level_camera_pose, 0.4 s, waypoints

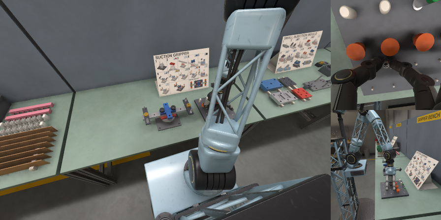R 326 712 534, 5 100 1, 100 -5 8, 13, tips 0 -19 176, 30 125 157, 0 17 178, -30 124 157. Base. Head -17 54. Camera 755, 0 81 59, 100 0 0
R582678383505600501600495508013t500500500i500500500m500500500r500500500 B500500500 E500500

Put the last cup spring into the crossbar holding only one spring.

R581678383505600501600495508000t500506498i500497502m500490497r500495504
